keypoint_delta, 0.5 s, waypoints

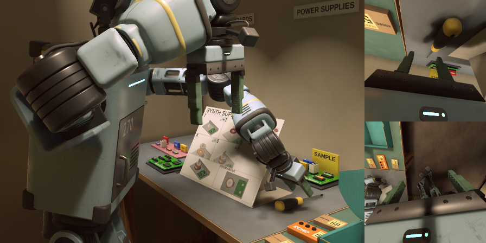R 60 124 680, 0 100 0, -69 0 -73, 110. L 342 451 1085, 54 77 33, -53 0 85, 56. Base. Camera 518, -1 20 98, 100 5 0

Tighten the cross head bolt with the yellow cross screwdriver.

R500500500 L488538523500501499500501499 B500500500
